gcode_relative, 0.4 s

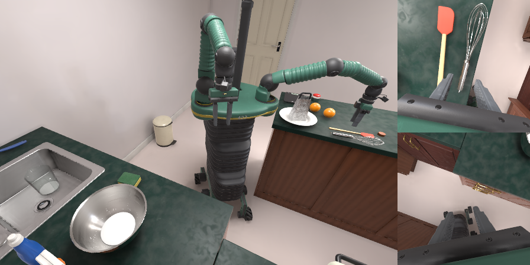R 429 -181 1238, 18 -1 -98, 1 -100 1, 45. L 231 745 1034, 0 0 -100, 83 -56 0, 50. Base. Camera 1069 -365 1672, -79 10 -60, 13 99 1

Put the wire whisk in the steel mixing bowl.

T1 G91 G1 X0.0 Y-0.4 Z0.0
T2 G91 G1 X6.7 Y2.4 Z-42.7
